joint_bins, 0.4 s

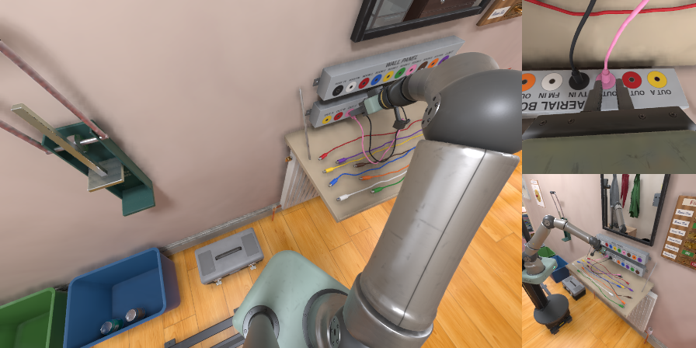R joints -23 36 -15 86 51 47 -84, 659 243 981, 25 51 -82, -90 43 -1, 21. Torso joints 480. Camera -12 190 1476, 42 31 -85, 59 -81 0

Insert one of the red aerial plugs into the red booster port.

140 127 139 119 114 163 89 50 128
